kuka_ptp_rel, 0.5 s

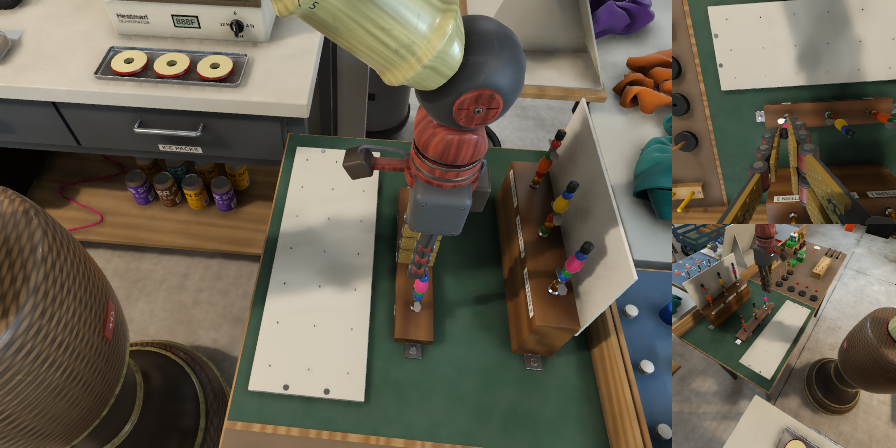R joints 8 22 26 80 0 52 8, 658 -83 155, 0 0 -100, 28 96 0, 9. Torso joints 260. Camera 514 -365 665, 9 57 -82, 99 -16 -1

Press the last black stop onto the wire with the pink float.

PTP_REL {A1 -0.38, A2 1.89, A3 -0.75, A4 -2.28, A5 -0.46, A6 1.19, A7 0.07}
GRIP(0.0)
